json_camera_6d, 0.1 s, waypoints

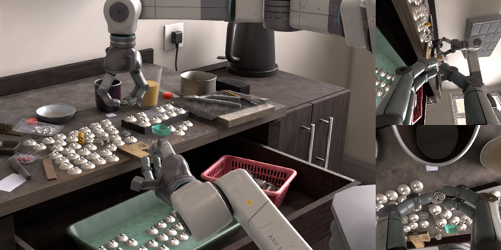R -157 -47 1522, -3 93 36, 83 -18 53, 15, tips 0 -18 129, 12 13 131, -12 14 131. L -67 63 1214, -38 -34 86, 18 -94 -29, 3, tips 0 11 146, 12 -9 147, -12 -9 147. Camera 540, 2 -93 -36
{"right": {"position": [-0.157, -0.047, 1.522], "rotation": [-0.561, -0.309, 0.767, 0.827, -0.180, 0.533], "gripper": 0.015, "thumb": [0.000, -0.018, 0.129], "index": [0.012, 0.013, 0.131], "middle": [-0.012, 0.014, 0.131]}, "left": {"position": [-0.067, 0.063, 1.214], "rotation": [-0.906, -0.048, -0.420, 0.183, -0.940, -0.288], "gripper": 0.003, "thumb": [0.000, 0.011, 0.146], "index": [0.012, -0.009, 0.147], "middle": [-0.012, -0.009, 0.147]}}

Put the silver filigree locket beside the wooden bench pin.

{"right": {"position": [-0.148, -0.034, 1.482], "rotation": [-0.668, -0.280, 0.689, 0.743, -0.220, 0.632], "gripper": 0.000, "thumb": [0.000, -0.016, 0.128], "index": [0.012, 0.011, 0.130], "middle": [-0.012, 0.011, 0.130]}, "left": {"position": [-0.068, 0.063, 1.215], "rotation": [-0.906, -0.053, -0.420, 0.186, -0.941, -0.283], "gripper": 0.002, "thumb": [0.000, 0.011, 0.146], "index": [0.012, -0.010, 0.147], "middle": [-0.012, -0.010, 0.147]}}
